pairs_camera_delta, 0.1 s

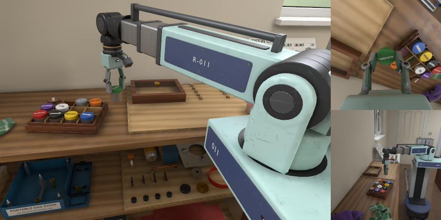R -188 -86 841, -3 87 49, -70 33 -63, 44. Base. Camera 487, 4 -87 -49

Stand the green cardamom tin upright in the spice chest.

position x=-75 y=+4 z=-8 rotation rx=-0.1 ry=-0.2 rz=+0.3 grip=-10 | base forward=+0 left=+0 turn_left=+0.0
